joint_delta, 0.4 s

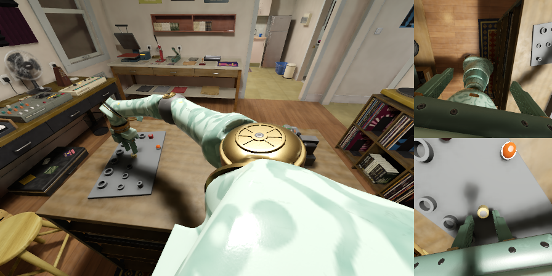R joints 84 43 -93 44 -115 92 70, 573 -457 60, 0 -1 -100, -99 13 0, 36. L joints 136 10 -104 86 164 -107 104, 409 13 375, 0 0 -100, 0 -100 0, 110. Torso joints 376. Base. Head -72 39. Camera 75 -73 546, 24 -74 -63, -95 -31 0

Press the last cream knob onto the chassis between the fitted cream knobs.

R474486508474508474498500 L500500500500500500500500 B500500500
